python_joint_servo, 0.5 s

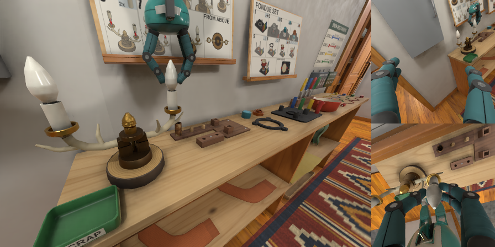R joints 116 59 -99 94 -66 79 -22, 484 -170 1049, 0 0 -100, -27 -96 0, 23, tips 0 -21 145, 12 19 147, -12 21 146. L joints -4 31 99 133 -58 104 -131, 169 443 1155, 88 -43 -20, -47 -78 -41, 126, tips 0 75 145, 12 -74 147, -12 -74 147. Torso joints 482. Base. Head -29 25. Camera 189 -45 1071, 79 -45 -42, -49 -87 0
right.servo_j([2.024, 1.031, -1.729, 1.634, -1.154, 1.376, -0.381])
right.gripper.move(0.023)
right.move_thumb(0.000, -0.021, 0.145)
right.move_index(0.012, 0.019, 0.147)
right.move_middle(-0.012, 0.021, 0.146)
left.servo_j([-0.064, 0.547, 1.720, 2.314, -1.018, 1.812, -2.289])
left.gripper.move(0.126)
left.move_thumb(0.000, 0.075, 0.145)
left.move_index(0.012, -0.074, 0.147)
left.move_middle(-0.012, -0.074, 0.147)
torso.move(0.482)
base.move(0.000, 0.000, 0.000)
head.move(-0.513, 0.431)

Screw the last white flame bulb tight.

right.servo_j([2.127, 1.017, -1.868, 1.633, -1.076, 1.305, 0.533])
right.gripper.move(0.008)
right.move_thumb(0.000, -0.003, 0.138)
right.move_index(0.012, 0.005, 0.142)
right.move_middle(-0.012, 0.007, 0.141)
left.servo_j([-0.063, 0.550, 1.727, 2.311, -1.011, 1.809, -2.288])
torso.move(0.481)
